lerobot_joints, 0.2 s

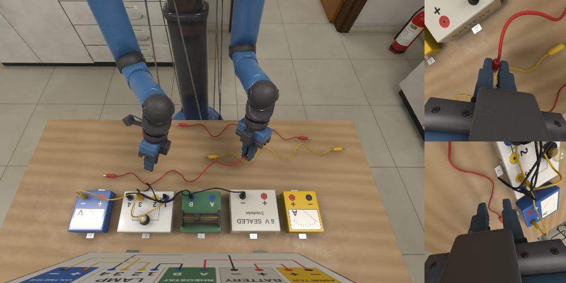R joints -29 7 107 -22 -106 -54, 479 -84 929, 27 -27 -93, 92 -21 33, 23. L joints 5 -8 123 5 -97 -46, 442 228 926, 32 -6 -94, -64 -74 -18, 11. Torso joints 731. Base. Camera 755 112 1577, -48 0 -88, -1 100 0
{"right_j1.pos": -29.3, "right_j2.pos": 7.4, "right_j3.pos": 106.5, "right_j4.pos": -22.3, "right_j5.pos": -106.2, "right_j6.pos": -53.7, "right_grip.pos": 25, "left_j1.pos": 4.8, "left_j2.pos": -7.5, "left_j3.pos": 123.5, "left_j4.pos": 4.8, "left_j5.pos": -97.3, "left_j6.pos": -45.8, "left_grip.pos": 12, "t1.pos": 731.1, "forward.pos": 0.0, "left.pos": 0.0, "turn_left.pos": 0.0}

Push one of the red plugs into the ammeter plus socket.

{"right_j1.pos": -35.3, "right_j2.pos": 13.7, "right_j3.pos": 96.4, "right_j4.pos": -28.7, "right_j5.pos": -111.1, "right_j6.pos": -61.9, "right_grip.pos": 25, "left_j1.pos": 19.7, "left_j2.pos": -7.1, "left_j3.pos": 120.9, "left_j4.pos": 17.1, "left_j5.pos": -89.4, "left_j6.pos": -51.2, "left_grip.pos": 0, "t1.pos": 731.1, "forward.pos": 0.1, "left.pos": 0.0, "turn_left.pos": 0.0}
